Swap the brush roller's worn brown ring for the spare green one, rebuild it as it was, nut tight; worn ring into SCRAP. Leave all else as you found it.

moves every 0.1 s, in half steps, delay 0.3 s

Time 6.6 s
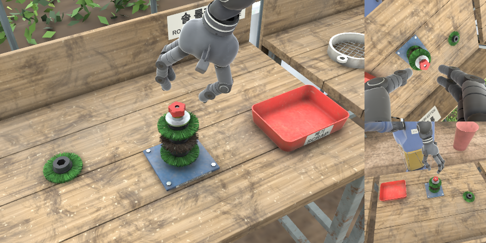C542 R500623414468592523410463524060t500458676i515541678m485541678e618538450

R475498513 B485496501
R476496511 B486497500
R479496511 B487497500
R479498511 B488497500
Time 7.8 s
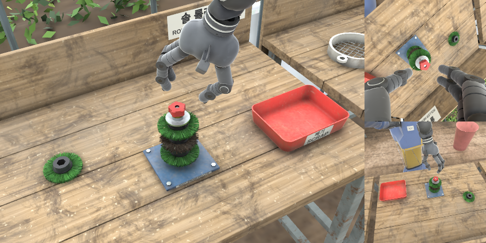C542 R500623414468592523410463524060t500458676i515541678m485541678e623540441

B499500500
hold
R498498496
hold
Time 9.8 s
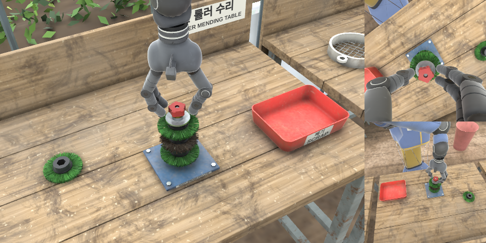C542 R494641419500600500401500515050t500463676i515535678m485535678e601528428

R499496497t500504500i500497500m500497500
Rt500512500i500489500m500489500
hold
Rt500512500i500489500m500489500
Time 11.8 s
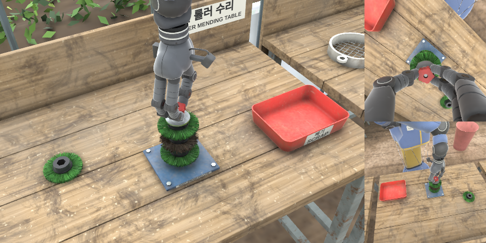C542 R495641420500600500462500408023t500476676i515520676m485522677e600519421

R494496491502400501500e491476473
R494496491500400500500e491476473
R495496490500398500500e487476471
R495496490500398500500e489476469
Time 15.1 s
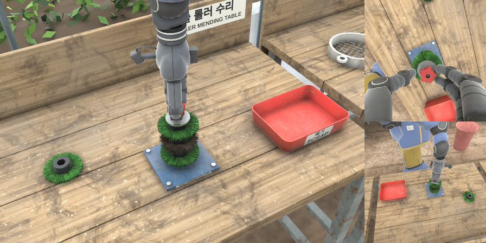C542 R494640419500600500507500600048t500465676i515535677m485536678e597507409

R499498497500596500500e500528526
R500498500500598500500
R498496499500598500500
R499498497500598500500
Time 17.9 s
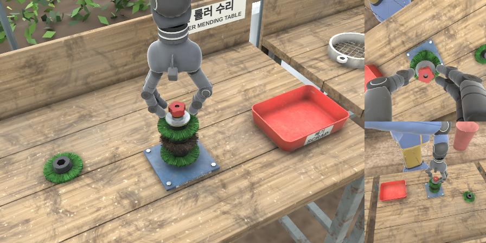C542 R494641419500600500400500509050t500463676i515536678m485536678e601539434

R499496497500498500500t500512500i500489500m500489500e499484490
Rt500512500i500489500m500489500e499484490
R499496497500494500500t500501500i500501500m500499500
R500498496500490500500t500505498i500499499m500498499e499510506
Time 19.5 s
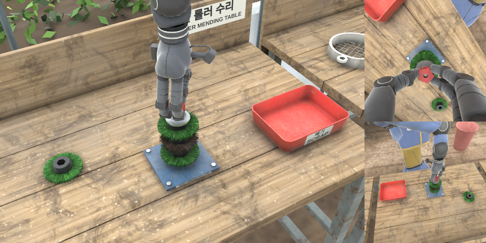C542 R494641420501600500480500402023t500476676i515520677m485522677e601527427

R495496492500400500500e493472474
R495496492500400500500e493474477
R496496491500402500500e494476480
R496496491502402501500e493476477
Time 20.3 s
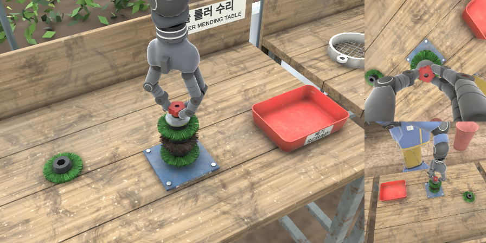C542 R494640420500600500593500464022t500477676i515521677m485522677e598514416

R501496491500400500500e489476472
R501496491500398500500t500513495i500491497e490476470
R500496493500396500500e489476469
R501496494500396500500
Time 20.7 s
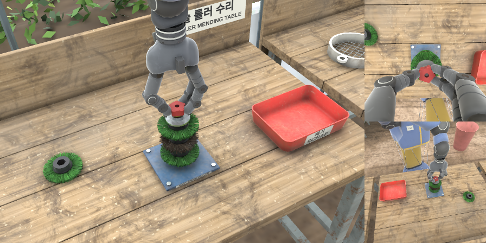C542 R493640419500600500588499547022t500478676i515522677m485523677e597508410

R501498494500398500500
R500496496500402500500
R500496496500412500500
R499498494500446500500
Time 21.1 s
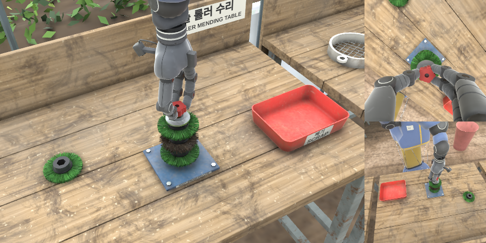C542 R494640419500600501529499596022t500478676i515522677m485524677e595502402

hold
R498496496
hold
R498498496500500500500t500509497i500493498m500491498
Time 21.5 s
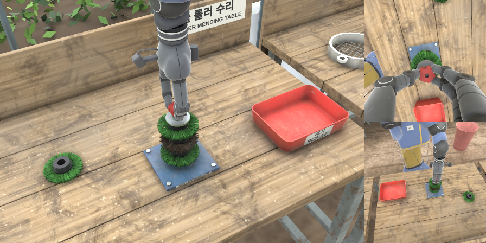C542 R494640419500600501478499598022t500478676i515522677m485524677e593498396

Rt500503499i500497499m500497499e501514517
Rt500499500i500501500m500501500
R498498496500502500500t500498500i500502500m500502500e503518525
R496498495500504500500t500497500i500504500m500504500e505522529
R498498496500508500500t500496500i500504500m500504500e505522529
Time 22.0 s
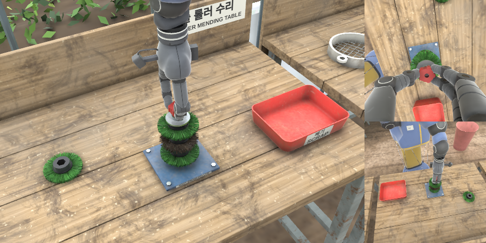C542 R494640419500600501478499597023t500478676i515522677m485524677e593498397

R500496496500518500500t500487500i500510501m500511500e507526535
R499496497500548500500i500509501m500512500e513544558
R499498497499580502500t500492500m500507500
R500500500499596502500i500504500m500501500
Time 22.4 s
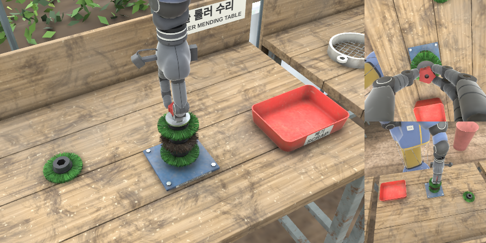C542 R494640419500600501480499598030t500474676i515526677m485528678e595501401

R499498497500598500500i500502500
R498496496500598500500
R498496496500598500500e499532528
R499498497500598500500
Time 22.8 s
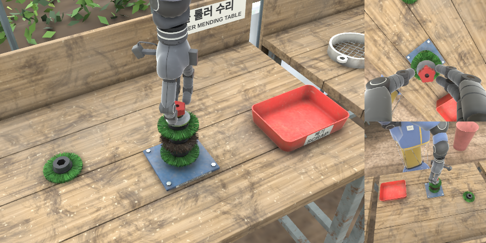C542 R494640419500600500533500594050t500463676i515534678m485537678e598510412

R498498499500596500500
R498498499500596500500e499530525
R501498498500598500500
R501498498500598500500
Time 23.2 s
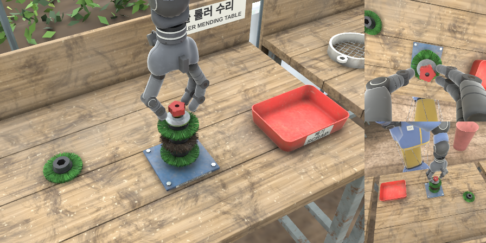C542 R493640419500600500589500546050t500463676i515535678m485536678e599516418

R501498498500598500500e501530522
R499498497500598500500
R499498497500596500500
R501496498500596500500e502526520
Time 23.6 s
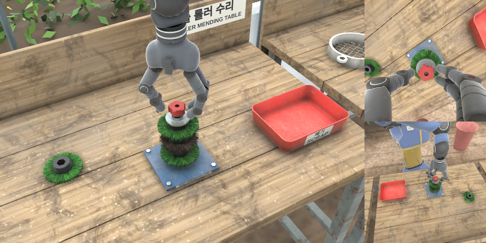C542 R493640419500600500596500473050t500463676i515535678m485536678e600523424

R501498498500598500500
R502498497500598500500e498526518
R502498497500596500500
R501496498500594500500
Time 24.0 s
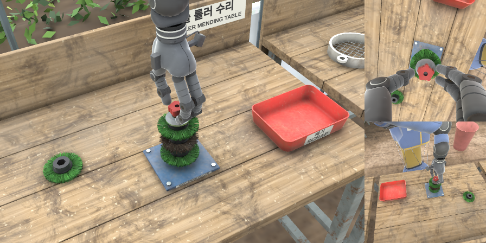C542 R494640420500600500552500415050t500463676i515535678m485536678e600528428

R501496498500594500500e499524513
R500498496500594500500
R500498496500594500500e499522513
R500498496500590500500
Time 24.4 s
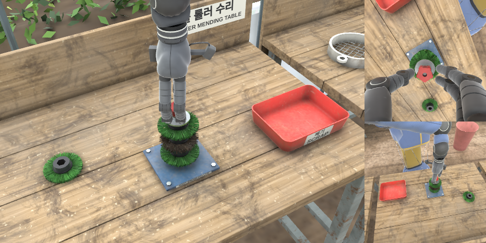C542 R494640420500600500481500402050t500463676i515535678m485536678e601534432

R502498497500588500500e499512506
R500498496500588500500e501492494
R500496496500590500500e499496497
R501496494502584501500
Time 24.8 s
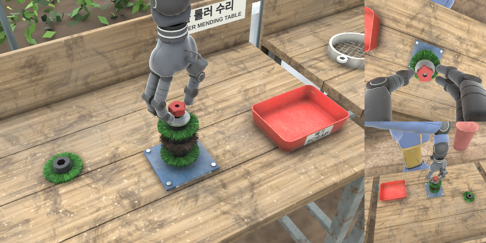C542 R494640420500600500421500439050t500463676i515535678m485536678e600538434

R499498497502552501500
R499498497500518500500
hold
hold
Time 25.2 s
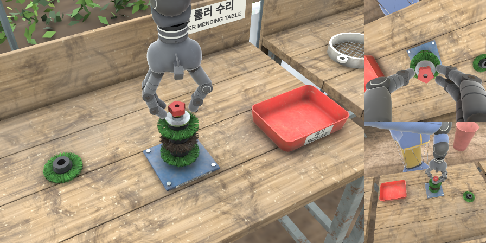C542 R494640419500600500400500501050t500463676i515535678m485536678e601538434

Rt500503500i500496500m500496500e500492496
R499498497500498500500t500511500i500488500m500489500e501484491
Rt500511500m500489500e501484491
R499498497500498500500t500511500i500488500m500489500e500488493
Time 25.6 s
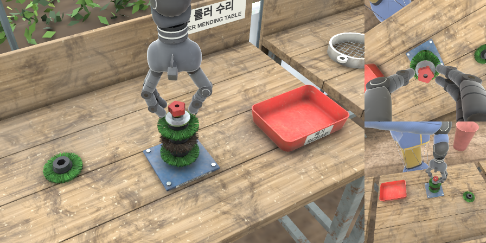C542 R494640419500600500400500509050t500463676i515535678m485536678e600538434

R499496497500494500500t500511500i500490500m500489500
R501498498500484500500t500502499i500500499m500500499e500512507
R499498497500452500500t500506497i500498498m500497498
R499498497500422500500t500511494i500494496m500493496
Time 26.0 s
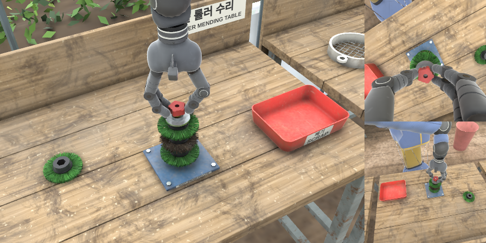C542 R494640419500600500400500508029t500473677i515524678m485525678e601534432

R498496496500410500500t500513495i500491497m500492497e498482487
R499496497500406500500t500514495i500491497m500491497
R498494496502406501500i500491498
R498494496502406501500m500493499e495478485
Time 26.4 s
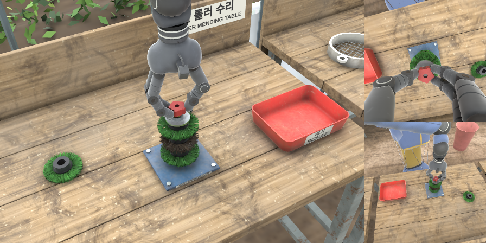C542 R494640419500600500404500473025t500475676i515521677m485523677e601534432

R498494496501406498500
R496494495501404498500e493476481
R496496495500402500500t500514495
R496496495500402500500e496476481
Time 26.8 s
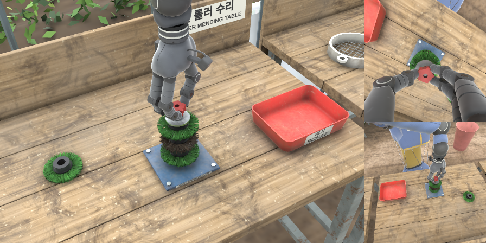C542 R494640420500600500445500416022t500476676i515520677m485521676e601529428

R496496495502402501500
R494496494502402501500
R494496494500402500500e490476478
R495496492500402500500e491472473
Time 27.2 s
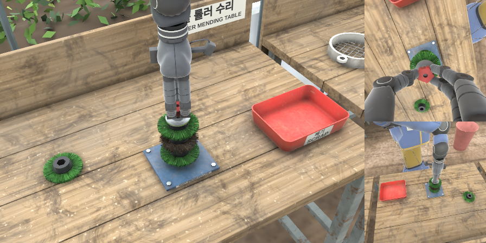C542 R494640420500600500507500400022t500476676i515520677m485520677e600523424

R496496491502402501500e493474474
R496496491502400501500e491476476
R496496491500400500500e491476476
R496496491500402500500e491476476
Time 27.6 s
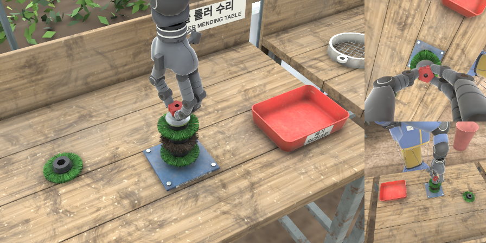C542 R494640420501600500579499439022t500476676i515520677m485521677e599517419

R498496492500402500500e493476474
R499496490500402500500
R499496490500400500500
R501496491500398500500i500489496m500492497e491476469
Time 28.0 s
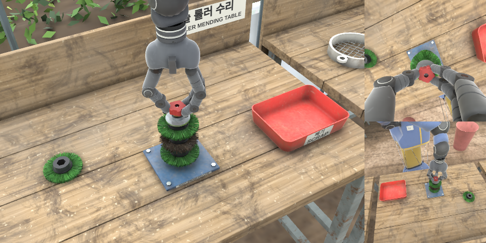C542 R494640420501600500600499510022t500477676i515521677m485521677e597510412

R500498493499398502500e491474466
R500498493499398502500
R501496494500400500500
R500496496500404500500
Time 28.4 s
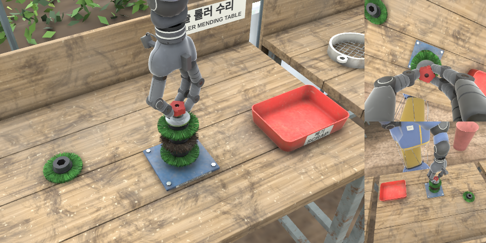C542 R494640419501600500565499576022t500478675i515522677m485522677e595504405

R499498494500424500500e491492485
R499496494500460500500
hold
hold
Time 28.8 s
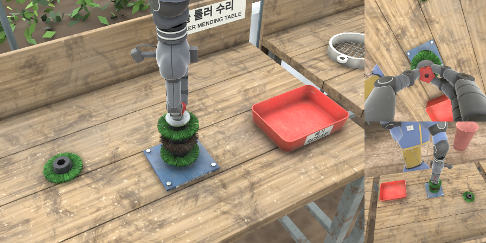C542 R494640419500600500495500600022t500478675i515522677m485522677e593498397

Rt500509497i500491497m500493498e501512517
R498496496500502500500t500503499i500496499m500497499
R498496496500504500500t500499500i500501500m500501500e504518524
R497498493500504500500t500498500i500502500m500502500e505522529
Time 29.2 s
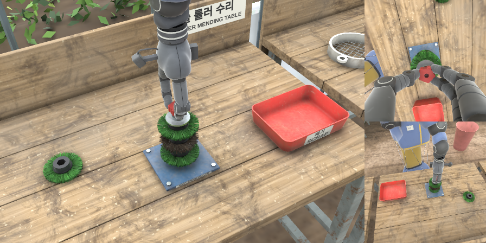C542 R494640419500600501477500597022t500478675i515522677m485522677e593498396

R498498496500508500500t500497500i500503500m500503500e504522528
R498498496500518500500t500496500i500504500m500504500e505526534
R498496496499550502500t500488500i500511500m500512500e513546558
R498496496499582502500m500513501
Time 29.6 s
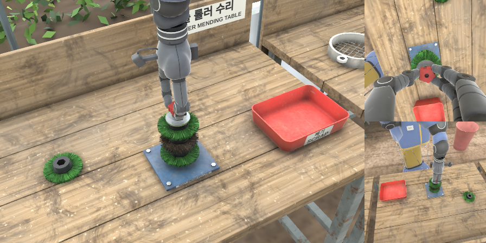C542 R494640419500600500479500598025t500476676i515524677m485524677e595500400

R500498500500596500500t500492501i500508501
R499498497500598500500m500503501
R499498494500596500500t500499501m500499500
R499498497500596500500t500499500
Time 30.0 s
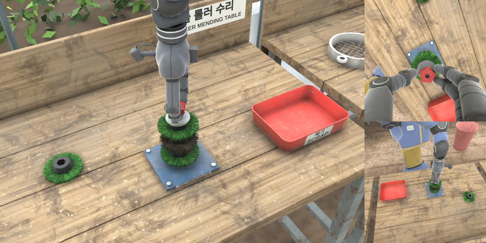C542 R493640419500600500515500599044t500467676i515532677m485533677e598508409

R498498499500598500500
R498498499500598500500e500530526
R499498497500598500500
R499496497500598500500
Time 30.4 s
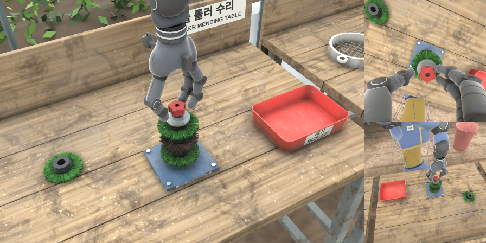C542 R493640419500600500578500562050t500464677i515535678m485536678e599515417

R501498498500596500500e500530523
R501498498500596500500
R499496497500598500500e499528521
R501498498500598500500
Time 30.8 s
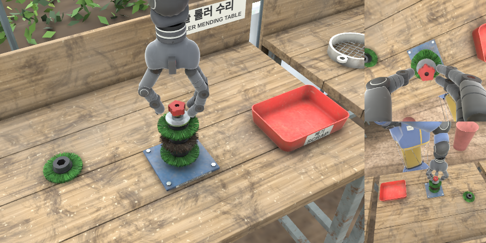C542 R493640419500600500600500491051t500463676i515535678m485536678e600521422

R501498498500598500500
R501498498500598500500e500528519
R501498498500596500500
R502496497500596500500e499524516
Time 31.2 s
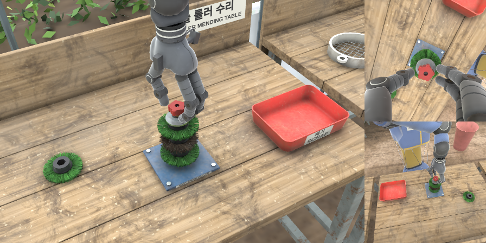C542 R493640419500600500567500426051t500463676i515535678m485536678e600527427

R502498497500596500500
R501498498500594500500
R499498497500592500500e497524512
R500498496500592500500
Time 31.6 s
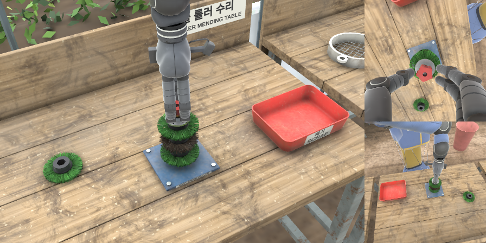C542 R494640420500600500499500400051t500463676i515535678m485536678e601532430

R501496494500590500500e498520511
R502498497500588500500e499510506
R500498496500588500500e500492496
R500498496500590500500e499496497
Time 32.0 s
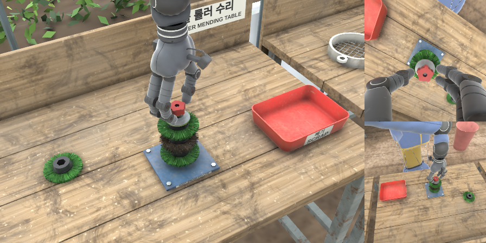C542 R494640420500600500433500426051t500463676i515535678m485536678e601537433

R500496496500586500500
R499498497500554500500
hold
hold
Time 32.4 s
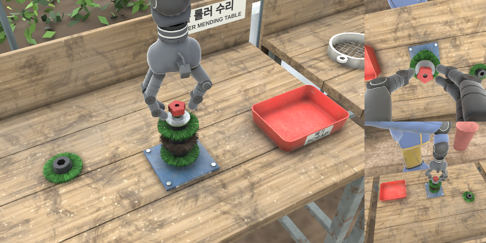C542 R494640419500600500401500485051t500463676i515535678m485536678e601536433

hold
Rt500504500i500495500m500496500e502492497
Rt500512500i500487500m500488500e503484492
R500496496502498501500m500488500e502482489
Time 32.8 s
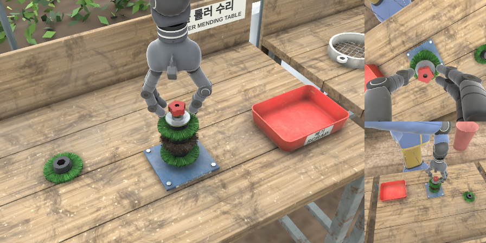C542 R494640419500600500400500509051t500463676i515535678m485536678e600538434

R499498497502496501500t500512500i500487500m500488500e501484491
R499496497500494500500t500510500i500494500m500489500e500500500
R499496497500484500500t500500499i500494500m500500499e499512506
R498498499500454500500t500504498i500497498m500497498
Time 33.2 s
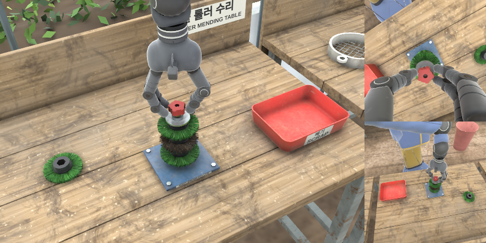C542 R494640419500600500400500508033t500472677i515526678m485528678e601535432

R498498499500422500500t500510496i500493497m500492497
R499496497501408498500t500517494i500490496m500488496e497482489
R499496497501406498500t500518494
R497496498500406500500i500490496e500480486
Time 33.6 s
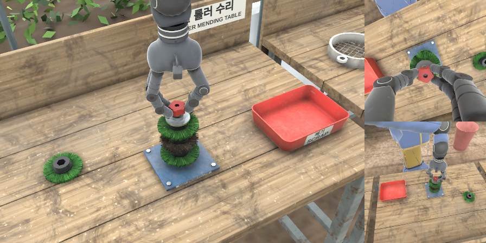C542 R494640419500600500400500490027t500473677i515520679m485524678e601534432

R497496498500406500500
R497496498500406500500t500517494e498478485
R495496497500404500500
R495496497502402501500
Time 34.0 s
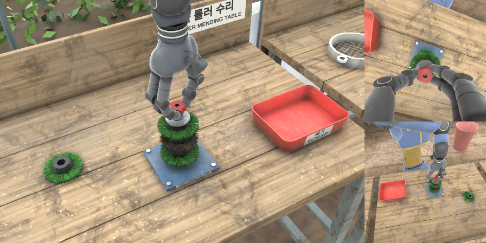C542 R494640420500600500431500428023t500475677i515519678m485521677e601530429

R493496496502402501500e496476481
R494496494500402500500e493472477
R494496494500402500500e494476480
R493496493500400500500e494478480
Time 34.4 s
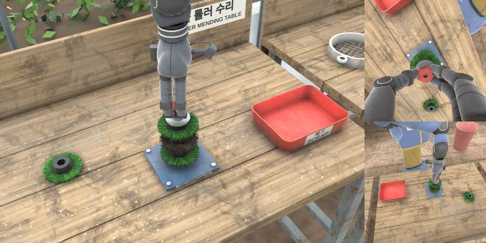C542 R494640420501600500488500401023t500475677i515519677m485521677e601525425

R494496491500400500500e492476479
R494496491500402500500e493476477
R495496490502402501500e494476475
R497496489502402501500e494476475
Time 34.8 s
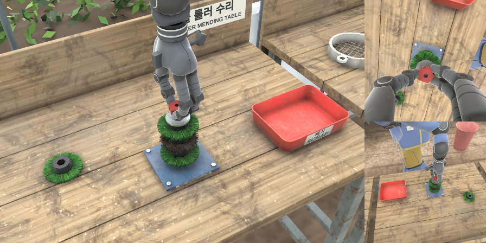C542 R494640420501600500566499425023t500476676i515520677m485521677e599518420

R497496489500402500500i500487496e493476474
R497496489500400500500e491476473
R497496489500400500500e491476473
R499496490500400500500e491476473
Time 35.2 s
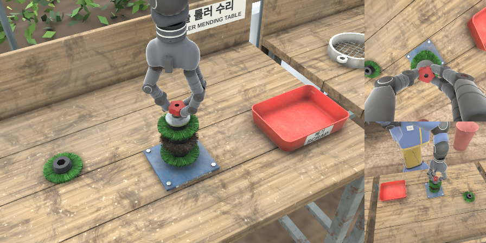C542 R494640420500600501600500490023t500476676i515521678m485522677e598512414

R499496490500398500500e490476470
R501498491500398500500e490478468
R503498492498398499500e488478467
R501498494498400499500e488478467
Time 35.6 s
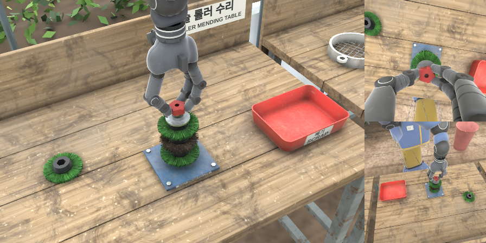C542 R493640420501600501579499562023t500477676i515521678m485523677e596505407

R501498494500402500500
R501498494500422500500e494494487
R500498496500462500500
hold
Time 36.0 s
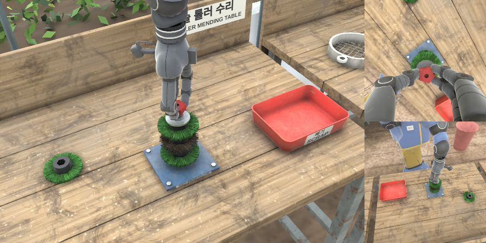C542 R494640419501600500513500599023t500477676i515521678m485523677e594499398

hold
Rt500509497i500490497m500492498e499510516
Rt500503499i500496499m500497499
R498498496498502499500t500499500i500501500m500501500e503518525
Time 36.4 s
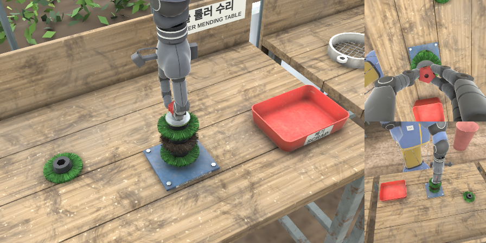C542 R494640419500600501478499597023t500477676i515521678m485523677e593498395

R499498494498504499500t500498500i500502500m500502500e505522529
R499498497500506500500t500497500i500503500m500503500e506520528
R498498496500516500500t500496500i500504500m500504500e507526535
R498498496500550500500t500489500i500513500m500512500e513546558
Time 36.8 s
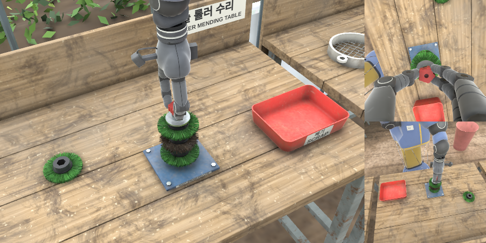C542 R494639419500600501478499598024t500476676i515522678m485524678e594499398

R499498497500582500500i500511500m500513500
R500498500500594500500m500509500
R499496497500596500500t500497500m500501500
R499496494500598500500
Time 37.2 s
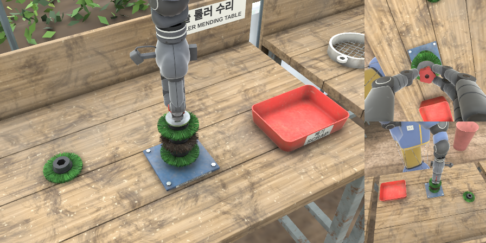C542 R493639419500600500497500600035t500471677i515527678m485530678e597505407

R499498497500598500500
R498498499500598500500e501530529
R498498499500598500500
R499498497502596501500
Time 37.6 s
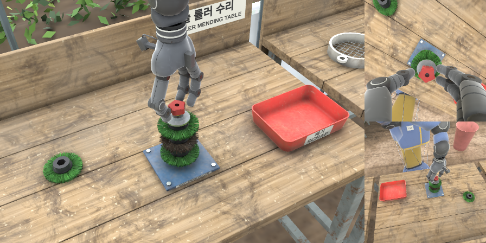C542 R493639419500600500565500576050t500464677i515536678m485537678e599513415

R501498498502598501500e501532524
R501496498500598500500
R499498497500596500500e498530522
R499498497500596500500
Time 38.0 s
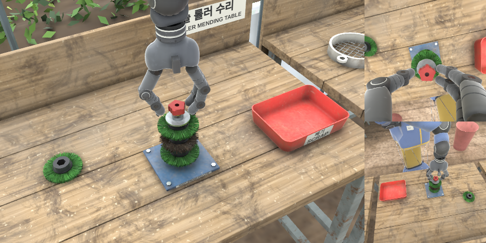C542 R493640419500600500599500511050t500464677i515536678m485536678e600519421

R501498498500598500500e499528521
R501498498500598500500
R501498498500598500500
R501498498500598500500e501526517
